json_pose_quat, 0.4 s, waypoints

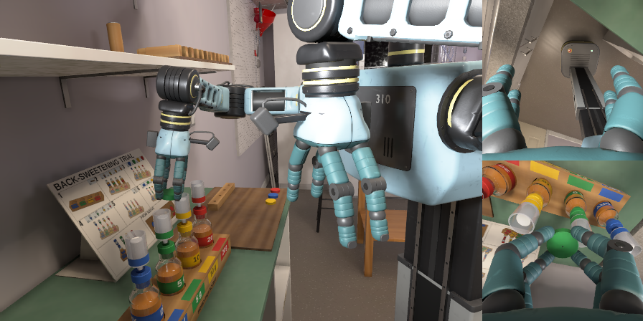R 511 -130 270, 19 -5 -98, 20 98 -1, 18, tips 19 -17 130, 19 17 130, -19 19 130, -19 -19 131. L 331 202 330, 0 0 -100, 0 -100 0, 112, tips 19 66 131, 19 -66 131, -19 -66 131, -19 66 131. Base. Camera 517 514 485, -24 -94 -25, -96 26 -6
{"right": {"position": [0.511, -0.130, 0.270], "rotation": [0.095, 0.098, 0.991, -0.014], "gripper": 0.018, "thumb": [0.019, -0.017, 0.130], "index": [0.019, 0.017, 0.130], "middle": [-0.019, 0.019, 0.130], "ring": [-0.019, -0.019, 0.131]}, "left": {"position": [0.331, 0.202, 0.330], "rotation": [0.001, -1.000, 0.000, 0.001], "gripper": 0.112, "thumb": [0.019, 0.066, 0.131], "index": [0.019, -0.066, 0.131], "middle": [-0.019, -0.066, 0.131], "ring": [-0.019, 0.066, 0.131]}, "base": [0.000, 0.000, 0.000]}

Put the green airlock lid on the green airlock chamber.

{"right": {"position": [0.533, -0.099, 0.263], "rotation": [0.103, 0.105, 0.989, -0.009], "gripper": 0.004, "thumb": [0.018, -0.010, 0.128], "index": [0.019, 0.002, 0.125], "middle": [-0.018, 0.003, 0.124], "ring": [-0.018, -0.002, 0.124]}, "left": {"position": [0.331, 0.201, 0.330], "rotation": [0.000, -1.000, 0.000, 0.000]}, "base": [0.000, 0.000, 0.001]}
